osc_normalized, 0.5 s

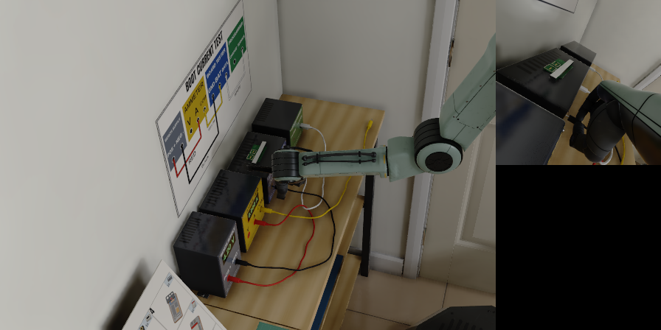R 618 90 37, 16 3 -99, 19 -98 0, 0, tips 22 43 128, 25 66 131, 8 54 76, -14 51 68. Base. Camera -58 1184 1389, 42 -58 -70, -85 -51 -8

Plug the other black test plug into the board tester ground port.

[0.040, 0.007, 0.010, 0.000, 0.000, 0.000, 0.99, 0.000, 0.000, 0.000, 0.000, 0.000, 0.000, 0.000, 0.000, 0.000, 0.000, 0.000, 0.000, 0.000, 0.000, 0.000]
